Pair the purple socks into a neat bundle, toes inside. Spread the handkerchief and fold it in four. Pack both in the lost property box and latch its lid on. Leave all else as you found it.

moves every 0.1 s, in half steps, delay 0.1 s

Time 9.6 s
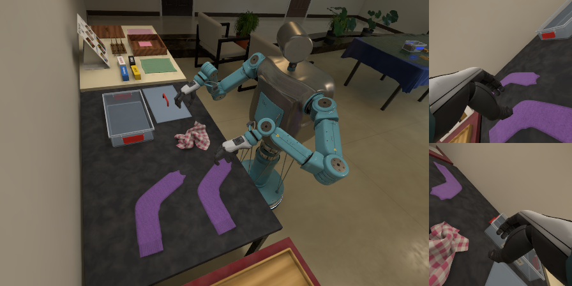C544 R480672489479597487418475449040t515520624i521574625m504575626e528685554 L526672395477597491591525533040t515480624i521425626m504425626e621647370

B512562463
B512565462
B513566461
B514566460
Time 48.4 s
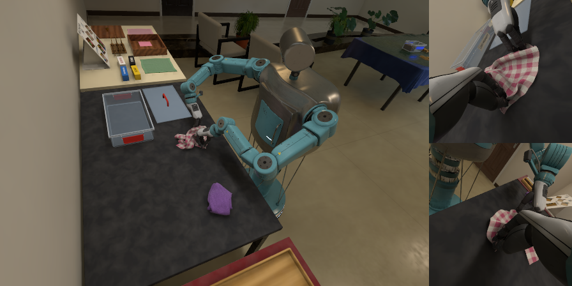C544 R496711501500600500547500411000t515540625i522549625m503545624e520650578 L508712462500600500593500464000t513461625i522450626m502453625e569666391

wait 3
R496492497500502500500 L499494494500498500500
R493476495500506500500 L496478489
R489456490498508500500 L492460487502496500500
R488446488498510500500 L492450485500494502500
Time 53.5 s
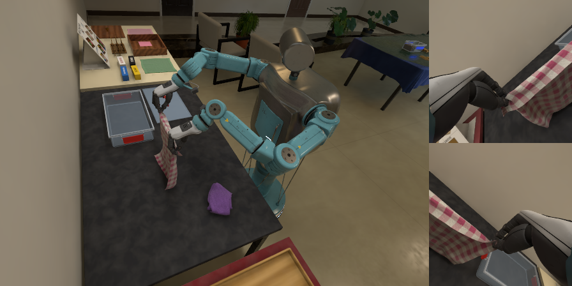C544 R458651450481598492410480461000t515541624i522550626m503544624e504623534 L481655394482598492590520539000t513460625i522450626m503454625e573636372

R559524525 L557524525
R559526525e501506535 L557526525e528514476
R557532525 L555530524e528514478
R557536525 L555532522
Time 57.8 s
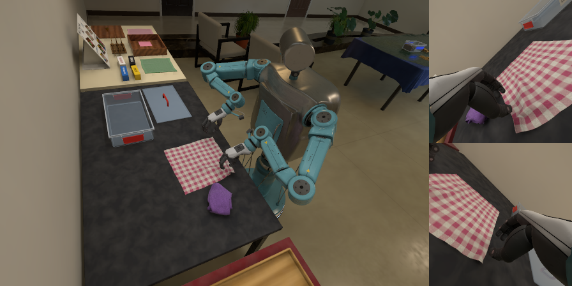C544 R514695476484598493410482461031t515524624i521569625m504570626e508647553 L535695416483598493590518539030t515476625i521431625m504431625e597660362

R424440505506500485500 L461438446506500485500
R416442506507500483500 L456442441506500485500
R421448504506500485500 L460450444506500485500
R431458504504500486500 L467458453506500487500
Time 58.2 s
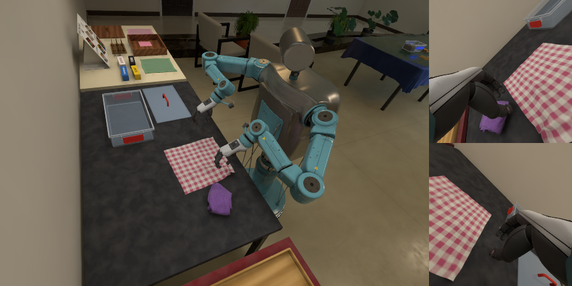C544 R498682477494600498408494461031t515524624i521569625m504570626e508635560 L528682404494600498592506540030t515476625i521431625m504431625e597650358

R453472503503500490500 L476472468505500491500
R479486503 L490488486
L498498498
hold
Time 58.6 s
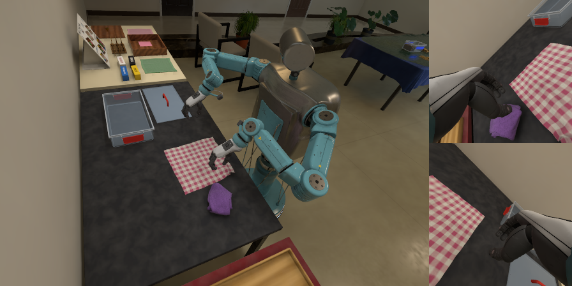C544 R490677477500600500408500461031t515524624i521569625m504570626e508633561 L524677399500600501592499539030t515476625i521431625m504431625e596648357

hold
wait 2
R500502498
hold
hold
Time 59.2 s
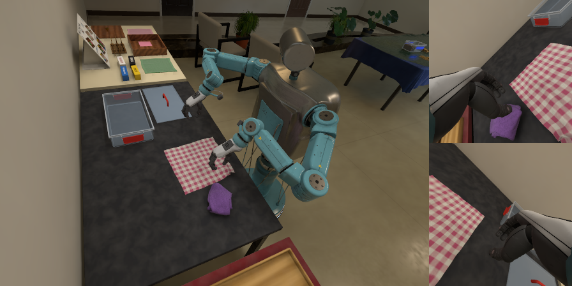C544 R490677477500600500408500461031t515524624i521569625m504570626e508633560 L524677399500600501592500540030t515476625i521431625m504431625e596648357

hold
R500522486500496500500t500502500i500499500m500499500 L495520503500498500500
R501544468500494500500t500506499i500496499m500497499 L493544509498494500500e493514507
R499564453500492500500t500500501i500499500m500499500 L488564514498492500500
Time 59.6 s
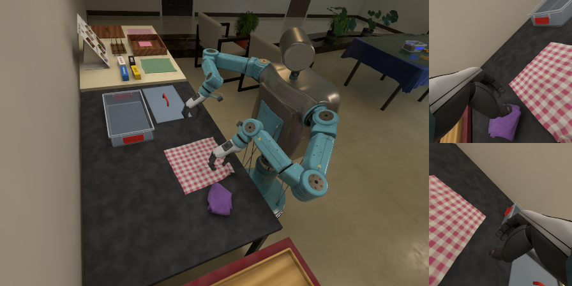C544 R491682474500600500409500459027t515526624i521568625m504569625e507636558 L523682400500600500591500541030t515476625i521431625m504431625e596649358

R500574445498492500500t500499500 L486574516500490500500
R500582445498490500500e493538452 L487582516500490500500
R499582449500490502500t500499500i500501500e497536455 L487584516500492500500
R500576462500492502500e501540464 L490578513500494500500
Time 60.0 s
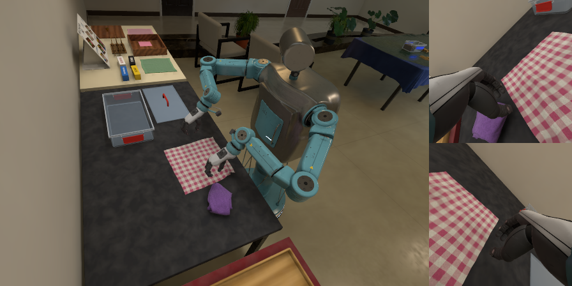C544 R490698463500600500412500453028t515525624i521568625m504568625e506644548 L520698403501600500588500547030t515476625i521431625m504431625e593658362

R502568474e504536474 L493568509500494500500
R500556486 L497554506
R501540494 L500540502
R500526500 L500528500500500502500
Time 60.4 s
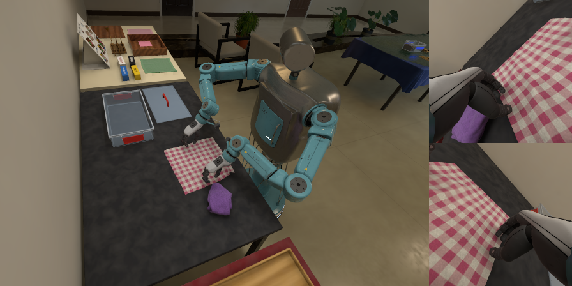C544 R491711459500600500413500451029t515525624i521569625m504568625e507650544 L520711404501600500587499550030t515476625i521431625m504431625e593663365

R500516500 L500518500
hold
Rm500501500 Lt500499500
L500508498
R500508502t501500500
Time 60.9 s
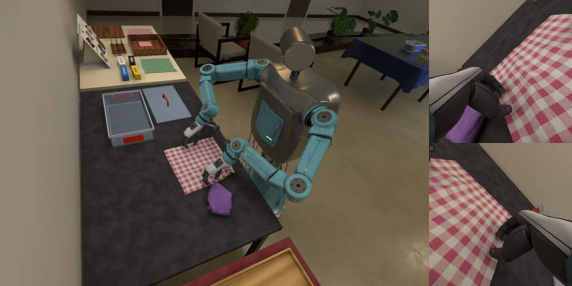C544 R491711459500600500413500451029t515525624i521569625m504569625e507651544 L520712405500600500587500550030t515476625i521431625m504431625e594664365

Lm500501500
Rt501505500i500496500m500495500 Lt500494500i500504500m500505500
L500506498
Ri500496500m500495500 Li500504500m500505500
Rt500504500i500495500m500495500 Lt500494500i500504500m500505500
R500506502t500504500m500495500 Li500504500m500505500
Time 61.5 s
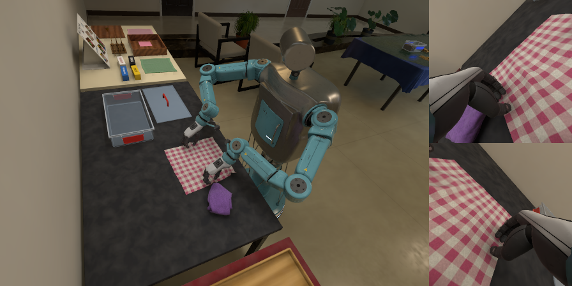C544 R491711459500600500413500451020t515529624i521564625m504563625e507651544 L520712405500600500587500550021t515472625i521435625m504437625e594664365

Rt500504500i500495500m500495500 Lt501494499i500504500m500505500
Rt500504500i500495500m500495500 Lt501493499i500504500m500505500
Rt500504500i500495500m500495500 L500506498t501493499i500504500m500505500
Rt500504500i500495500m500495500 Lt500495500i500504500m500505500
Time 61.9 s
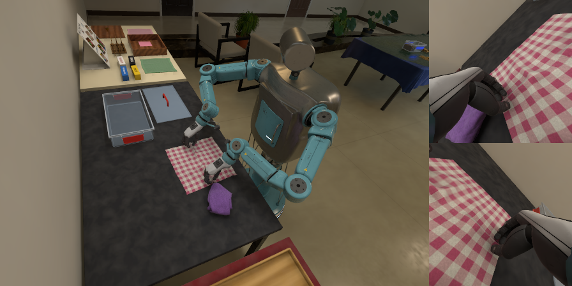C544 R491711459500600500413499451009t515533624i521558625m504556625e507651544 L519712404500600500587500550009t515466624i521440625m504444625e594664365

Rt500504500i500495500m500495500 Lt500496500i500504500m500505500
Rt500504500i500495500m500495500 Lt500496500i500504500m500505500
Rt500504500i500495500m500495500 Lt500495500i500505500m500505500
R500508502t500505500i500495499m500495500 L500508498t500495500i500505500m500505500
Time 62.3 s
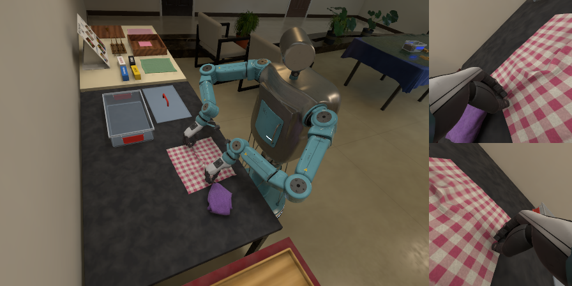C544 R491711459499600499413499451000t515537625i521552626m504550626e507651544 L520712405500600500587500550000t515462625i521446625m504450625e594664365

Rt500505500i500494499 Lt500494500i500505500m500504500
Rt501506498m500497498 L500508498t500493499i500506499
Rt502517494i499487495m501494496 Lt500496499m500501500
R500508502t503526489i497481492m501490495 L500508498t501486495i499509496m501505497
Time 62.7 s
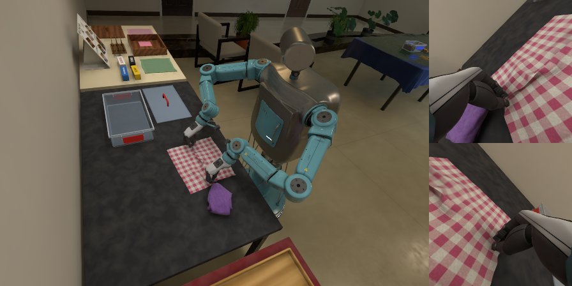C544 R491711459499600499413499451000t515537625i523551626m504550626e507651544 L519712404499600500587501550000t515462626i522448626m504451626e594664365

Rt503529488i497480491m501489495 Lt502476491i498514494m501508496
Rm501489494 L500506500t503469486i497518491m501511494
hold
Ri497481491m501491495
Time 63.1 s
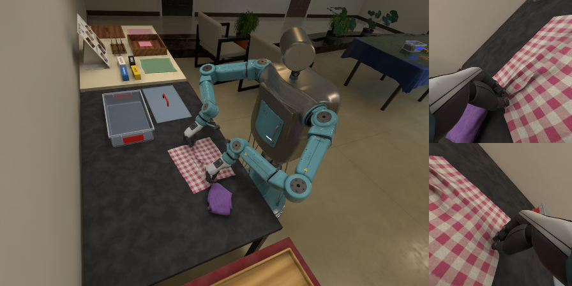C544 R491711459499600499413499451000t515538625i521549625m505548625e507651544 L520712404500600500587500550000t516461625i523448626m506452626e594664365

hold
L500506500
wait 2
R500494502 L500490500
R500476502 L500474500
R498456500 L498454498
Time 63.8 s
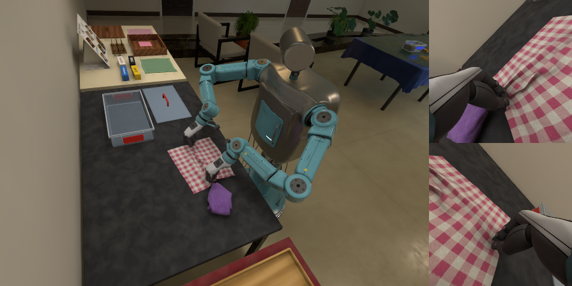C544 R491709459500600500413500451000t516538625i522549625m505548625e507650544 L519709405500600500587500550000t516461625i523448626m506452626e593663365

R498446500 L498446498
R490444497 L490444497500502500500
R481448493 L479446493
R469452489500502498500 L465452489500504498500
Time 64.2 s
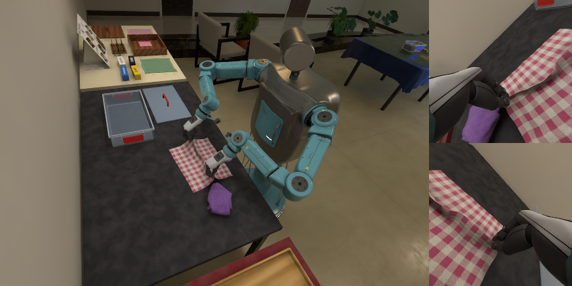C544 R488697458500600500413500451000t516538625i522549625m505548625e506645544 L516696403500600500587500549000t516461625i523448626m506452626e591659364

R461458488500504498500e494472487 L456458485
R456460485500506500500e494472483 L448460482500504500500
R454462485e495476479 L446462482500506502500
R454462483500504500500e495478477 L446462482500506502500
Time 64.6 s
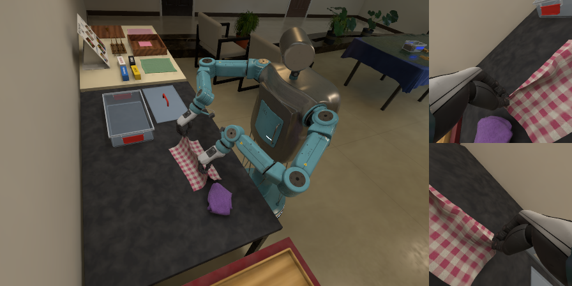C544 R479688455500600500411500454000t516538625i522549625m505548625e505639541 L506688400500600500589500545000t516461625i523448626m506452626e585653366

R454462485500506500500 L446462482500506500500
R454462485500506500500 L444462482500506500500e470470514
R452462485 L444462482500506500500e469468516
R454464485500504500500 L448464482
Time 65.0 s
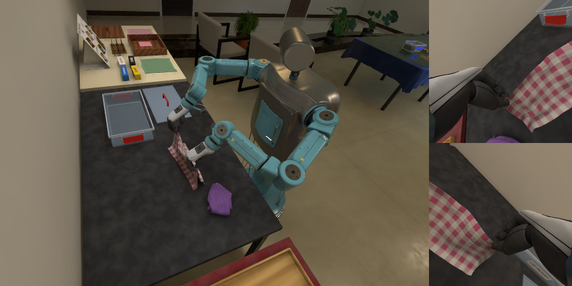C544 R469680451501600500410501457000t516538625i522549625m505548625e504635535 L494680396501600500591499542000t516461625i523448626m506452626e579647369

R458466486500506502500 L450466483500504502500
R463472489 L458470486500504502500
R471478490500502500500 L467476489500504500500
R484486496500502500500 L482488495
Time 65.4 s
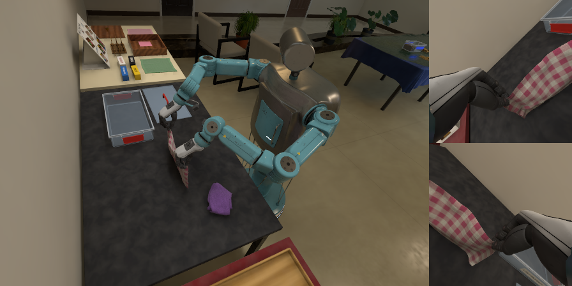C544 R462675449501600500408501460000t516538625i522549625m505547625e504632530 L486674393501600500592499540000t516461625i523448626m506452626e573643373

L494496497
R500500500 L500500500500500502500
hold
L500502500
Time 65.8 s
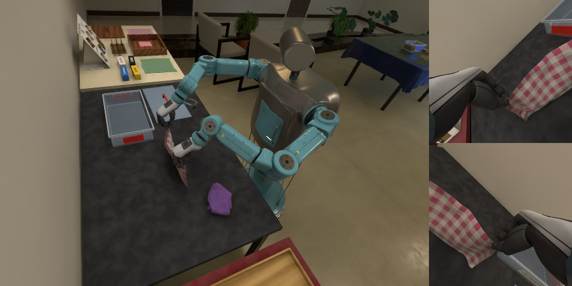C544 R461674449500600500408500460000t516538625i522549625m505547625e504632530 L486674393500600500592500539000t516461625i523448626m506452626e573643373

hold
hold
hold
R509506505497500508500 L512506504497500508500
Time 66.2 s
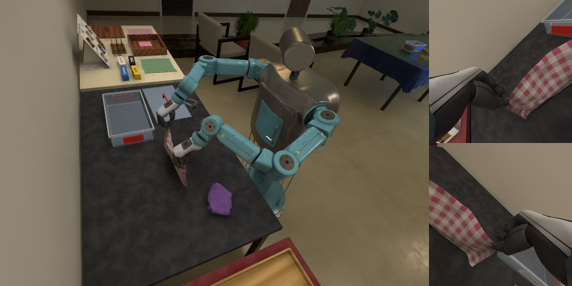C544 R461674449500600500408500460000t516538625i522549625m505547625e504632530 L485674393500600500592500539000t516461625i523448626m506452626e573643373

R521512509494500515500 L523514509494500515500
R534518513491500521500 L534520513491500521500
R542520516491500523500 L542522518491500523500
R550524519491500521500e502518541 L549522521491500523500
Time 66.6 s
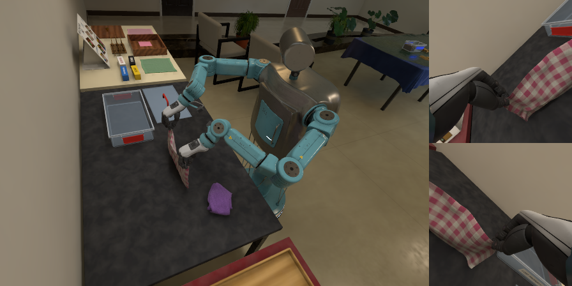C544 R467678451486599494409485461000t516538625i522549625m505547625e504636538 L492678395486599494591515539000t516461625i523448626m506452626e581649368

R555522522491500519500e505516537 L555522524491500519500e542524476
R559522525494500515500 L559522525494500513500e537518479
R561522525496500512500 L561520525496500512500
R561522525497500508500 L561524525497500508500
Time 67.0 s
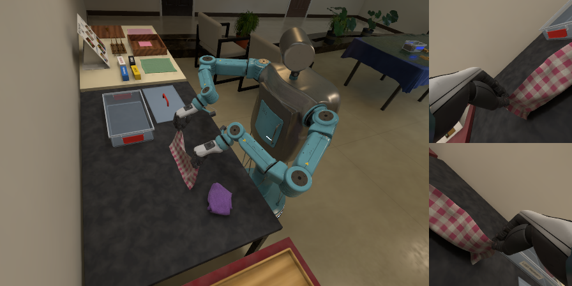C544 R479682456474596489412472462000t516538625i522549625m505547625e505640545 L503682400474596489588528538000t516461625i523448626m506452626e589654363

R563524525497500506500 L563524525497500506500
R561528527497500506500i497482491e506520513 L561528527497500506500
R557532525499500506500e505520509 L557532525497500506500
R553538522499500504500e507526505 L551538522497500504500
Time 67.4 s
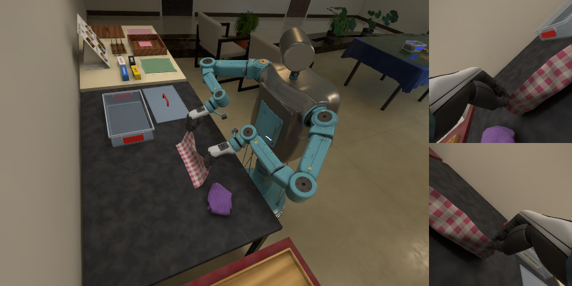C544 R492688462470594487413467462000t516538625i522549625m505547625e506644548 L516688406469594487587533537000t516461625i523448626m506452626e595659362

R550544519497500504500e508532503 L550544519497500504500
R546546519497500504500 L546546519497500504500
R542546518499500504500 L542548518499500504500
R538544516499500504500 L536546517499500504500e519524505
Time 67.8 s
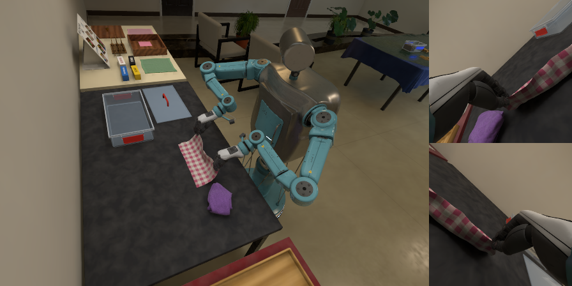C544 R501697466467593485414464463000t516538625i522549625m505547625e508652549 L526697410466593486586537537000t516461625i523448626m506452626e601665362

R534544513499500504500 L534544515497500504500
R529540512499500504500 L530540513
R525536512 L527536510
R521528509 L519528507500500500500
